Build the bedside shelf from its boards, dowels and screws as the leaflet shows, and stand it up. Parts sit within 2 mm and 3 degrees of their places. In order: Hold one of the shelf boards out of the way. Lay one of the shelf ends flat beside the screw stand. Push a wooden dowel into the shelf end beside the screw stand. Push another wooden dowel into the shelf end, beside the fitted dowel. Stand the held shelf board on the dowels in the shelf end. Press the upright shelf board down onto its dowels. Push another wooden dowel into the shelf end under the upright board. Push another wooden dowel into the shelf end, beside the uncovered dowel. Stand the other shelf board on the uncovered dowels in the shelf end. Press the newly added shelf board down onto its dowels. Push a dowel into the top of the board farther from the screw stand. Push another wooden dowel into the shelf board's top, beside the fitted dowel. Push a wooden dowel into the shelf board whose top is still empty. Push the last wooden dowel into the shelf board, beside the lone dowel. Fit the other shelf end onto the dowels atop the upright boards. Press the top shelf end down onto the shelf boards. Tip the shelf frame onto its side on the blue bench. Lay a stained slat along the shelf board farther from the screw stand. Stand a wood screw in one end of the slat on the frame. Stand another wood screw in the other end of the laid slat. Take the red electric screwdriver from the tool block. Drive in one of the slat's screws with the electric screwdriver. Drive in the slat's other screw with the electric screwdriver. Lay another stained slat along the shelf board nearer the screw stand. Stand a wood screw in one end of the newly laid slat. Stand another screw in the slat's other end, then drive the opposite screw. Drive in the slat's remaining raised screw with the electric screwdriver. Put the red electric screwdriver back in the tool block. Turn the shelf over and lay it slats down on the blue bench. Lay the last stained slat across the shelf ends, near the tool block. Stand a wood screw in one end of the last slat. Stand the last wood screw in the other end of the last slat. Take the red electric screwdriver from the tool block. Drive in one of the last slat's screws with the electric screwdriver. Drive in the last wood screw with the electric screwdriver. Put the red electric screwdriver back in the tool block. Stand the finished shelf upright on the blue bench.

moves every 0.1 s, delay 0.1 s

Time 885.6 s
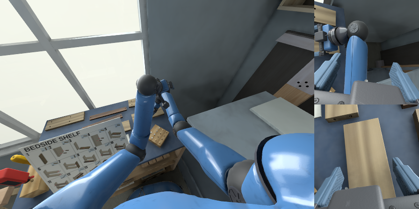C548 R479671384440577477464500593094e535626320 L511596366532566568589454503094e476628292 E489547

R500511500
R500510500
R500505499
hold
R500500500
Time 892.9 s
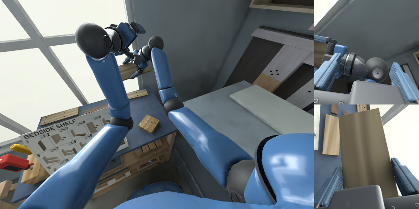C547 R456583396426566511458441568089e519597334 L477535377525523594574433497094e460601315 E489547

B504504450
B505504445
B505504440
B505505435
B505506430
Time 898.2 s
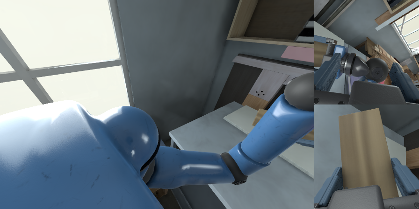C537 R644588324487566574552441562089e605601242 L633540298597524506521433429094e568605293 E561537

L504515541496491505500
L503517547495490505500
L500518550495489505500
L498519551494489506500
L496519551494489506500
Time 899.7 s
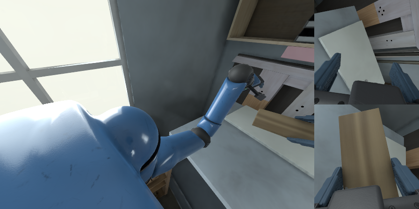C537 R644588324487566574552441562089e605601242 L621572377569557544569430481094e552610330 E561537

L472521543494489503500
L470521542494488503500
L469521541494488503500
L467521538494489502500
L465521537493489502500
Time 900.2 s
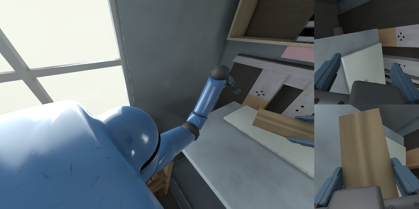C537 R644588324487566574552441562089e605601242 L606584401555566551574433506094e542612340 E561537

L464521536493488502500
L462521534494488502500
L461522532494488502500
L460522531494488502500
L458521529494489502500
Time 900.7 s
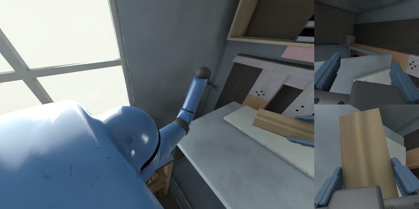C537 R644588324487566574552441562089e605601242 L585597421541575552572438531094e531613348 E561537

L460520525494490501500
L476512514496493501500
L492503504
hold
hold
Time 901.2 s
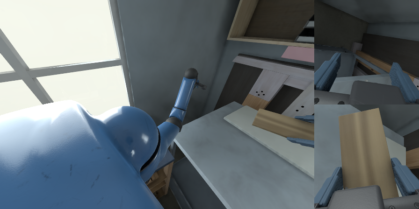C537 R644587324487566574552441562089e605601242 L570605432532580551568443547094e524614351 E561537

hold
hold
L480509510498495500500
L461519520495490501500
L453523523493488501500
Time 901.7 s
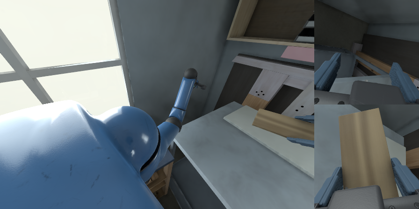C537 R644588324487566574552441562089e605601242 L566607434530581551567444549094e522614352 E561537

L453522520493488500500
L452522517494489500500
L452521515494488501500
L452522513494488501500
L451522511494488500500
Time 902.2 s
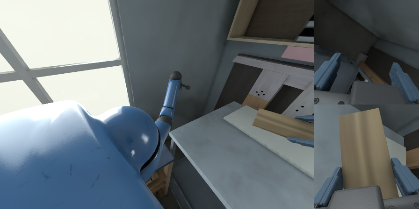C537 R644588324487566574552441562089e605601242 L540620444518587546554453570094e510616357 E561537

L450522509494488500500
L450521508494488500500
L450521505494488500500
L450522503494488500500
L450522500494488500500
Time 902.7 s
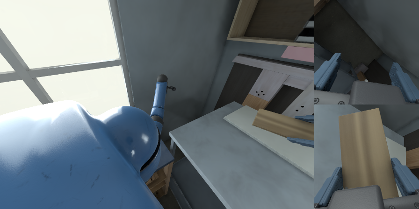C537 R644588324487566574552441562089e605601242 L513632449508592538535462585094e497618358 E561537

L450522498493488500500
L450522496493488500500
L450521495494488500500
L450521492494487499500
L451521490494487499500
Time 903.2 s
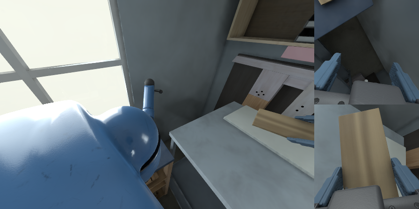C537 R644588324487566574552441562089e605601242 L485645448501596527514473595094e484619359 E561537

L451521488494488499500
L451521486494488499500
L452521484494487499500
L454521482494487499500
L456521480494488499500
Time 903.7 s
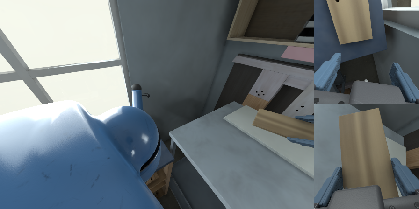C537 R644588324487566574552441562089e605601242 L455658440499599514486486598094e469620356 E561537

L457520478494488499500
L460519477494488499500
L463517478495489499500
L469515480496491499500
L475512483497493499500
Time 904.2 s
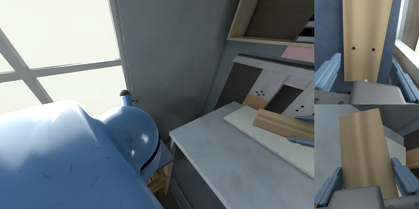C537 R644587324487566574552441562089e605601242 L435668430499600503466496594094e461622353 E561537

L486506490498496499500
hold
hold
hold
hold
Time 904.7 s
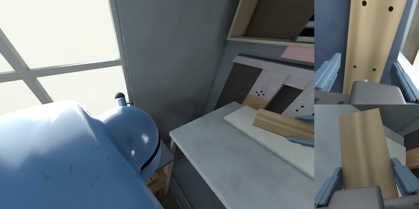C537 R644587324487566574552441562089e605601242 L428672425500600500460500592094e457622351 E561537

hold
L500500500
L501500500
hold
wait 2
L499511500
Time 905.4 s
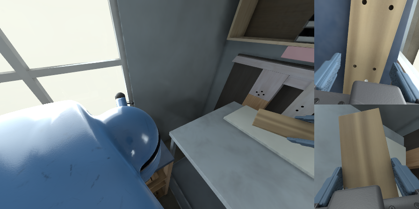C537 R644588324487566574552441562089e605601242 L428672425500600500460500592094e457622351 E561537

L499521500500499500500
L500519500
L500513500
L500511500
L500510500
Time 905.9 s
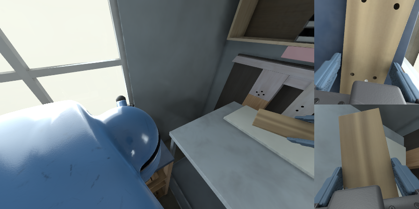C537 R644588324487566574552441562089e605601242 L428680425500600500459500591094e458622351 E561537

L500506500
hold
hold
L499499499500500500460
L499499499500500500460
L500500500500500500460
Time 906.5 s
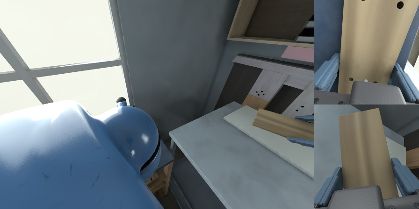C537 R644588324487566574552441562089e605601242 L428683425500600500459500591094e458622351 E561537

L500500500500500500460
L500500500500500500490
L500500500500500500490
L500496500500500500490
L500489500
L500483500
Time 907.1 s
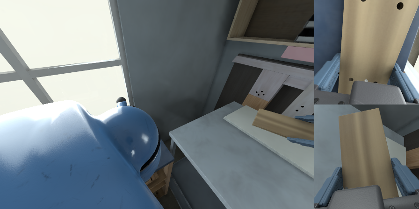C537 R644588324487566574552441562089e605601242 L428682425500600500459500591089e458622351 E561537

L500481499
L500485499
L499492500
L499497500
hold
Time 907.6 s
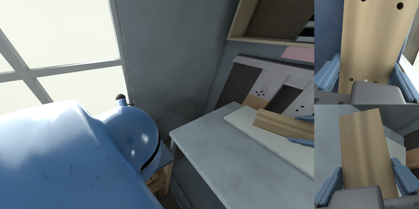C537 R644587324487566574552441562089e605601242 L428675425500600500459500591089e458622351 E561537

hold
R500497499 L500497499
R500492499e500493500 L500492499e500493500
R500486499e500486500 L500485500e500485501
R499480499e500481500 L499479500e500480501
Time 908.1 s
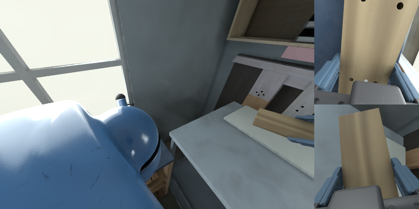C537 R644587324487566574552441562089e605601242 L428675425500600500459500591089e458622351 E561537

R499475498e501477501 L500475499e500480500
R499474498e501476501 L500474499e500479500
R500476499e501478500 L500476499e500479500
R500479500e500479500 L500478499e500479500
R500478499e500479500 L500478500e500479500
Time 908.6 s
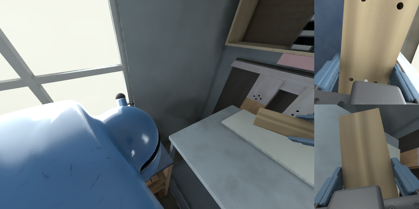C537 R644586324487566574552441562089e605600242 L428673425500600500459500591089e458622351 E561537

R500479499e500479500 L500479500e500479501
R500479499e500480500 L499479499e500479500
R500478499e500479500 L499477499e500479500
R500478499e500479500 L500478499e500479500
R500480499e500480500 L500480499e500479500
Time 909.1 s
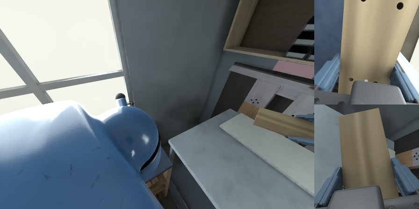C537 R644586324487566574552441562089e605600242 L428673425500600500459500591089e457622351 E561537

R500483499e499483499 L500483500e500479500
R499489499e499489499 L500489500e500485500
hold
hold
hold
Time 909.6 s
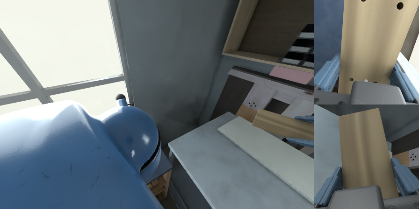C537 R644588324487566574552441562089e605601242 L428676425500600500459500591089e458622351 E561537

hold
hold
L500501497500505501500
L501503495501511501500
L501505493501514500500
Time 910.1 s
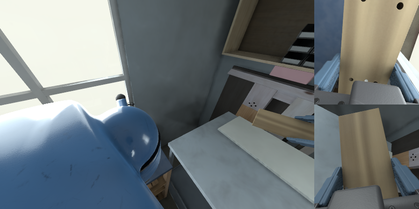C537 R644588324487566574552441562089e605601242 L428676425500600500462500593089e458623351 E561537

L501505493501515501500
R500499499 L502505493501516501500
L502504493500517501500
L501503494500518500500
L502503494500518500500
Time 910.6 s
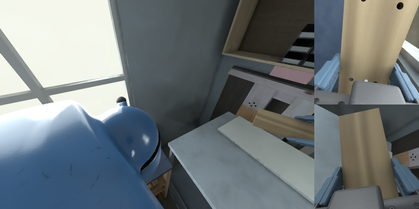C537 R644588324487566574552441562089e605601242 L429679421498600502492498600089e460629346 E561537

L502504493500517501500
L502503494500517501500
L502503494500517500500
L502503494500518500500
L502503494500518500500
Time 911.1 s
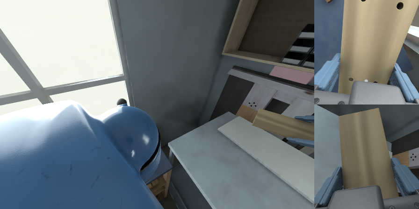C537 R644588324487566574552441562089e605601242 L430682418498600503526498596089e461633343 E561537

L502503494500517500500
L502505492499517500500
L502505492499517500500
L503505492500518500500
L503506491500518500500
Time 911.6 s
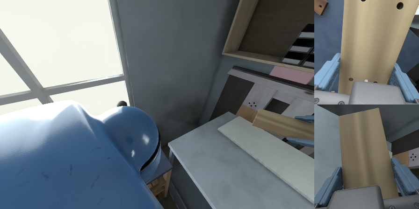C537 R644588324487566574552441562089e605601242 L432684415499600502558499582089e462636340 E561537

L503506491499517500500
L504507490499517500500
L505509488499518500500
L505509486499518500500
L505510485500517500500
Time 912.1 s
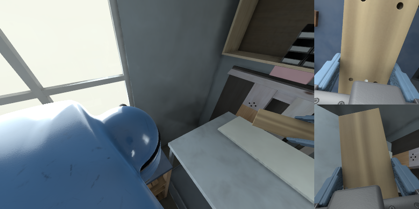C537 R644588324487566574552441562089e605601242 L434690409500600501584500554089e464642334 E561537

L506511483500517500500
L507511482499517500500
L508512480499517500500
L509513477499518500500
L509514475499518500500
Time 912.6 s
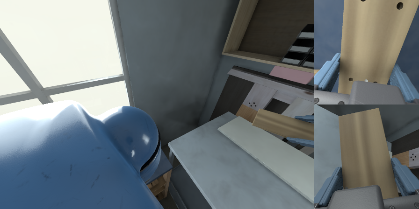C537 R644588324487566574552441562089e605601242 L438696400500600500597500526089e467647326 E561537

L510514472500517499500
L512513469500517499500
L513513465499518500500
L514513463499517500500
L513514465500515500500
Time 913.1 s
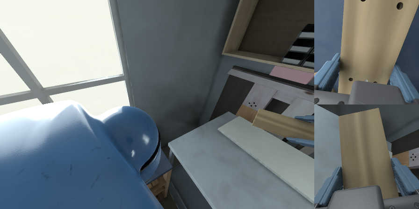C537 R644588324487566574552441562089e605601242 L444704384500600500600500491089e474656311 E561537

L511515470500512500500
L506516483500506500500
L502517495
L500513499
L499507500
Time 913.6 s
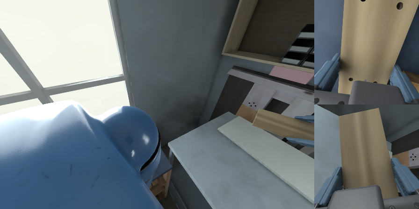C537 R644588324487566574552441562089e605601242 L449713372500600500596500474089e479659298 E561537

L499503500
hold
hold
hold
L500500500500501500514
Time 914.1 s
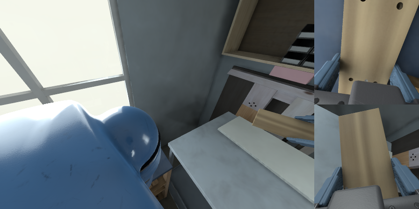C537 R644588324487566574552441562089e605601242 L449715372500600500596500474089e479659298 E561537

hold
hold
hold
hold
hold
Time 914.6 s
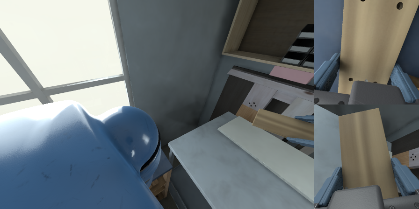C537 R644588324487566574552441562089e605601242 L449715372500600500596500473094e479659298 E561537

L500498499
L500489499
L500479501500500500460
L505474507501501500460
L511474515501502501460
L520475525502504501500
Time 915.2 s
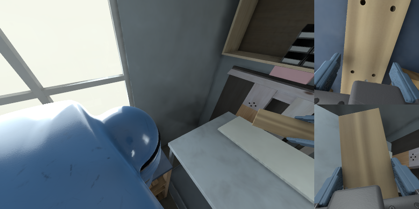C537 R644588324487566574552441562089e605601242 L450707373500600501596500472094e479659299 E561537

L529476532504505501460
L534477533505506501460
L537477530505506501461
L540478527505506501500
L542479525505507500500
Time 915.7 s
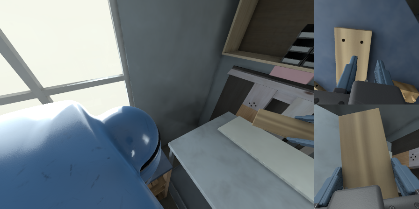C537 R644588324487566574552441562089e605601242 L466694389497600508593505463028e481657308 E561537

L544479522506507500500
L546480518506506499500
L547481515505506499500
L548482513505506499500
L549483510505507498500
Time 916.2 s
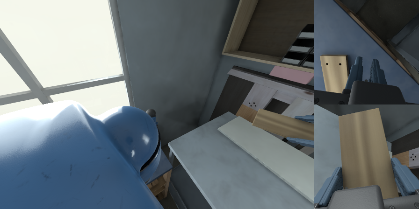C537 R644588324487566574552441562089e605601242 L491683401498598518588510453018e487654316 E561537

L550483507505507497500
L551484503505507497500
L551485500505507497500
L551485497505507497500
L551485494505507497500
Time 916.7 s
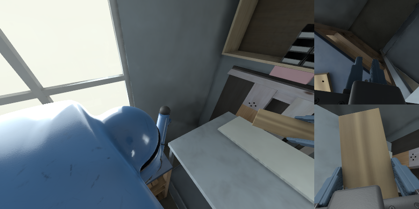C537 R644588324487566574552441562089e605601242 L520674404505596527581512443018e496652319 E561537

L551486491504507497500
L551487489504507496500
L550488486503507496500
L549489482503507496500
L548490479503507496500
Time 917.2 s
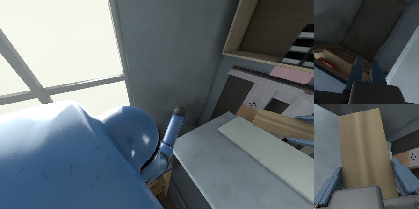C537 R644588324487566574552441562089e605601242 L548667399514593533574512434018e506651318 E561537

L547491477503507495500
L546491474502507495500
L545492471502507496500
L543493469502507496500
L541495466501508495500
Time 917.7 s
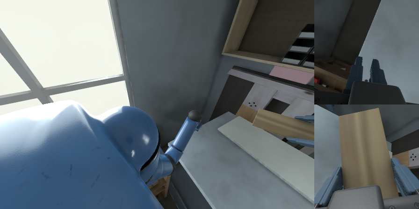C537 R644588324487566574552441562089e605601242 L575662385526590535565511425018e514650314 E561537

L539496463500508495500
L537498461500507496500
L534500459500507497500
L530502458499507497500
L525504459499507497500
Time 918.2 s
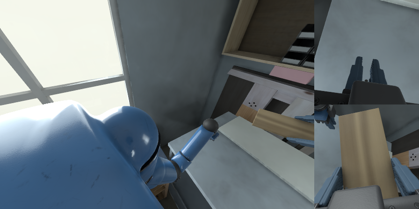C537 R644588324487566574552441562089e605601242 L599661362538587531554507416018e520651304 E561537

L521506460499507498500
L515507465498505499500
L509508472498504499500
L504505483
hold
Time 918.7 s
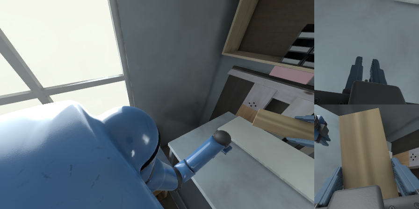C537 R644588324487566574552441562089e605601242 L607664345543587526546504411018e520653299 E561537

hold
hold
L500500500
hold
B499499508
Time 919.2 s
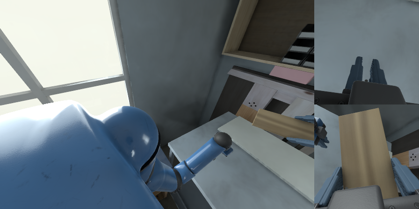C537 R644588324487566574552441562089e605601242 L608665343543587525545503411018e519653298 E561537

B497498521
B496496535
B495494548
B493493558
B492493565
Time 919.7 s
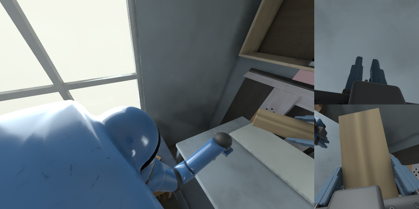C537 R644588324487566574552441562089e605601240 L608665343543587525545503411018e521653298 E561537

B492492569
B492492570
B492492567
B493493560
B494494551
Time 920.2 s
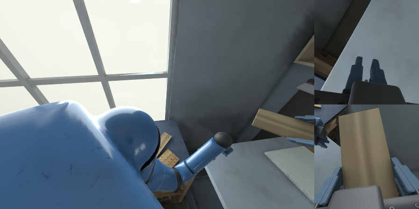C537 R644588324487566574552441562089e605601240 L608665343543587525545503411018e522653298 E561537

B496496540
B497497526
B499499512
B500501509
B500503519
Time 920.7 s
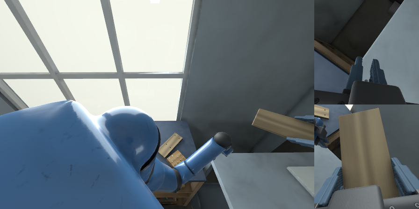C537 R644587324487566574552441562089e605601242 L608665343543587525545503411018e520653298 E561537

B499504534
B498506547
B498507558
B498509566
B498509569
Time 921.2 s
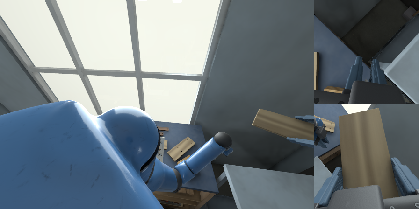C537 R644588324487566574552441562089e605601239 L608665343543587525545503411018e521653297 E561537

B498509568
B499507565
B499507558
B499506548
B499504536
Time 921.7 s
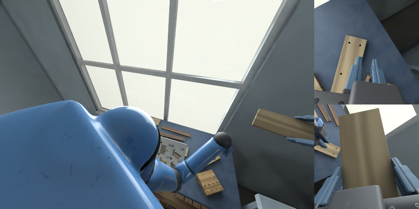C537 R644588324487566574552441562089e605601240 L608665343543587525545503411018e521653297 E561537

B499502521
hold
hold
hold
hold
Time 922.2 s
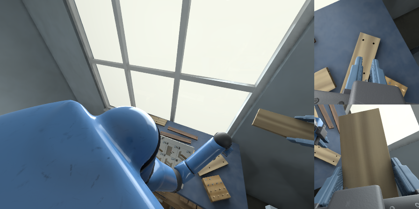C537 R644588324487566574552441562089e605601242 L608665343543587525545503411018e519653298 E561537

hold
hold
hold
hold
hold
